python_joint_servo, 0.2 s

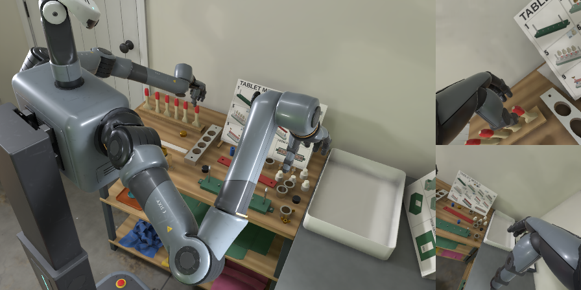R joints -28 65 66 130 88 -96 12, 355 -492 543, 0 0 -100, 100 0 0, 96, tips 17 -13 122, 29 106 123, 6 107 125, -18 107 121. L joints 60 36 -81 54 42 -43 71, 757 229 163, 1 0 -100, -97 -26 -1, 36, tips 17 -20 123, 26 -73 125, 6 -73 125, -13 -41 66. Torso joints 836. Base. Camera -326 -771 1161, 60 47 -65, 66 -75 7
right.servo_j([-0.483, 1.142, 1.159, 2.264, 1.542, -1.674, 0.217])
right.gripper.move(0.096)
right.move_thumb(0.017, -0.013, 0.122)
right.move_index(0.029, 0.106, 0.123)
right.move_middle(0.006, 0.107, 0.125)
right.move_ring(-0.018, 0.107, 0.121)
left.servo_j([1.051, 0.621, -1.414, 0.949, 0.739, -0.750, 1.244])
left.gripper.move(0.036)
left.move_thumb(0.017, -0.020, 0.123)
left.move_index(0.026, -0.073, 0.125)
left.move_middle(0.006, -0.073, 0.125)
left.move_ring(-0.013, -0.041, 0.066)
torso.move(0.836)
base.move(0.000, 0.000, 0.000)

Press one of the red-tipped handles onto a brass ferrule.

left.servo_j([1.051, 0.618, -1.414, 0.947, 0.739, -0.749, 1.245])
left.move_thumb(0.017, -0.021, 0.123)
left.move_index(0.026, -0.072, 0.125)
left.move_middle(0.006, -0.072, 0.125)
